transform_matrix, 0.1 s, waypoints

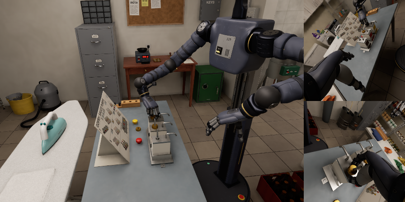R 498 -135 149, 0 -1 -100, -25 97 0, 40, tips 15 20 124, 24 74 125, 6 75 125, -10 41 63, -22 40 55. L 420 381 327, 0 0 -100, -57 82 0, 96, tips 15 12 123, 21 -106 124, 4 -106 125, -13 -107 122, -28 -104 102. Base. Camera 934 838 807, -36 -81 -46, -91 41 -2
right matrix: -0.969 -0.246 -0.004 0.498 -0.246 0.969 -0.006 -0.135 0.006 -0.005 -1.000 0.149; gripper: 0.040; thumb: 0.015 0.020 0.124; index: 0.024 0.074 0.125; middle: 0.006 0.075 0.125; ring: -0.010 0.041 0.063; little: -0.022 0.040 0.055
left matrix: -0.820 -0.572 -0.001 0.420 -0.572 0.820 -0.001 0.381 0.001 0.000 -1.000 0.327; gripper: 0.096; thumb: 0.015 0.012 0.123; index: 0.021 -0.106 0.124; middle: 0.004 -0.106 0.125; ring: -0.013 -0.107 0.122; little: -0.028 -0.104 0.102
base: 0.000 0.000 0.000

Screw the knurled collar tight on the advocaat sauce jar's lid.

right matrix: -0.918 -0.396 -0.004 0.497 -0.396 0.918 -0.007 -0.134 0.006 -0.005 -1.000 0.150; thumb: 0.015 0.021 0.124; middle: 0.006 0.074 0.125; ring: -0.010 0.041 0.064; little: -0.021 0.039 0.058
left matrix: -0.820 -0.572 -0.001 0.419 -0.572 0.820 -0.001 0.381 0.001 0.000 -1.000 0.327
